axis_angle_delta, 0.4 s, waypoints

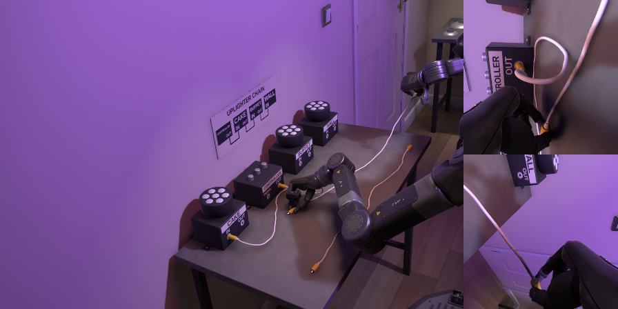R 391 -517 181, -1 -71 -70, 100 -1 0, 2, tips 15 34 125, 16 58 127, 6 44 66, -10 42 58, -22 41 53. L 592 158 13, 20 69 -70, -96 28 0, 1, tips 15 -36 124, 16 -59 126, 7 -44 69, -10 -40 61, -21 -40 55. Base. Camera -81 1257 962, 56 -68 -48, -81 -56 -14

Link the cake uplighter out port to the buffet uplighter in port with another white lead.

right position: 1.5 2.9 -0.7; rotation: -0.04 0.02 1.00 6.1; gripper: 0.0; thumb: 0.0 1.1 -0.3; index: 0.2 -1.1 -0.4; middle: 0.0 0.1 -0.1; ring: 0.0 0.0 -0.1; little: 0.0 0.0 -0.1
left position: 0.1 0.5 3.1; rotation: -0.03 0.86 -0.52 0.4; gripper: 0.0; thumb: 0.1 -1.3 -0.4; index: 0.3 1.6 -0.5; middle: 0.0 0.0 -0.5; ring: 0.0 -0.1 -0.4; little: 0.0 0.0 -0.2
base: 0.0 0.0 0.0
